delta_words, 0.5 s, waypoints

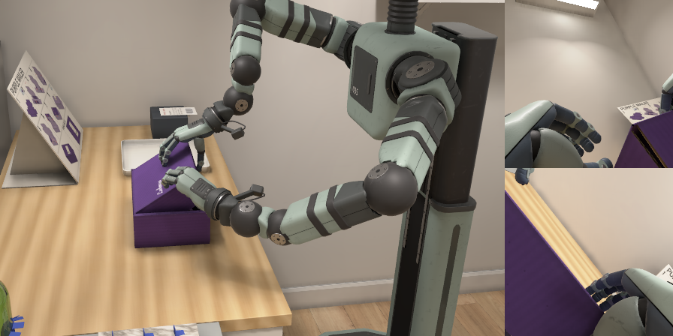R -145 597 1423, -22 98 -4, -95 -22 -20, 70, tips 13 -3 104, 18 79 105, 4 80 105, -10 76 102. L -135 573 1257, -53 43 73, 62 78 -1, 18, tips 12 -22 103, 17 -52 104, 3 -52 104, -10 -56 102. Base. Camera 1530, 1 39 92, 100 -3 0

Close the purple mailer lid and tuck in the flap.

R right 2 down 16 away 2 tipnear 1 tipleft 3 close 12t499506501i500497501m500500500r500501500 L right 2 up 18 near 36 tipnear 27 cw 3 tipright 11 open 3t500499501i500495501m500497501r500499500 B500500500
